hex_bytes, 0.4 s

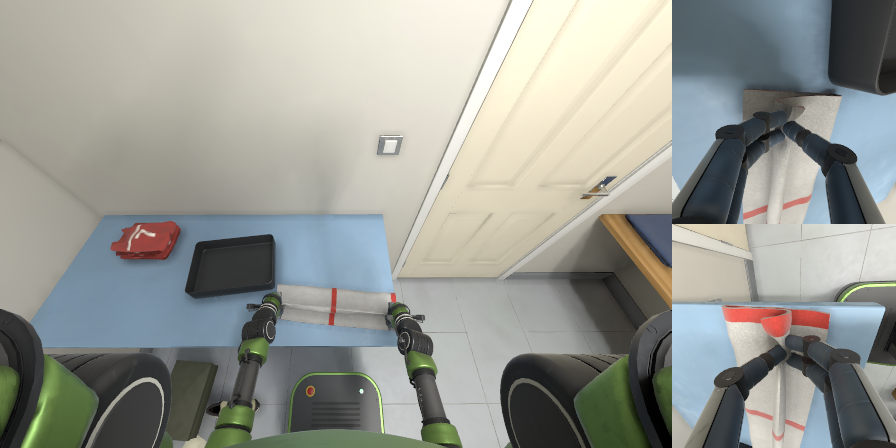R 204 954 265, -7 95 29, 5 30 -95, 0, tips 0 -5 145, 12 9 145, -12 8 147. L -219 954 303, 0 95 32, 7 -32 94, 0, tips 0 7 145, 12 -5 146, -12 -5 147. Base. Head 0 54. Camera 1820, 0 81 59, 100 0 0

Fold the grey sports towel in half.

8007F77E8A508B5802FFF8008008008008008008008008007FE8107E95888AE7D0FFF800800800800800800800800800800800800800800
